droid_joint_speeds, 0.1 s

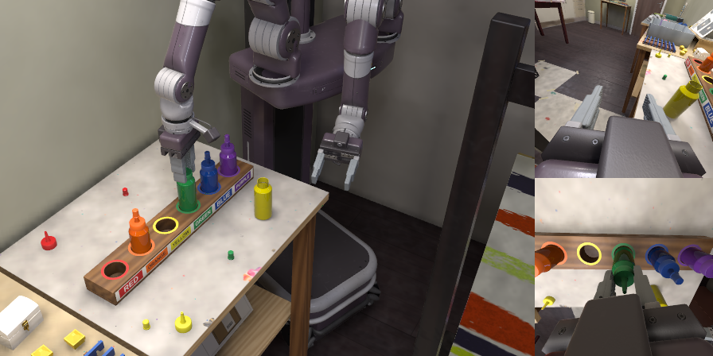R joints 74 18 27 103 0 32 76, 158 -532 142, -1 1 -100, -51 86 1, 33. L joints -56 53 28 103 -1 -78 0, 347 -252 96, 52 -82 -26, -84 -54 0, 68. Torso joints 717. Base. Camera 1146 -1083 997, -61 49 -62, 63 78 0

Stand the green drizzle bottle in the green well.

[-0.03, 0.10, 0.06, -0.04, 0.00, -0.13, 0.03, 0.76, 0.00, 0.00, 0.00, 0.00, 0.00, 0.00, 0.00, 0.28, 0.000, 0.000, 0.000, 0.00]
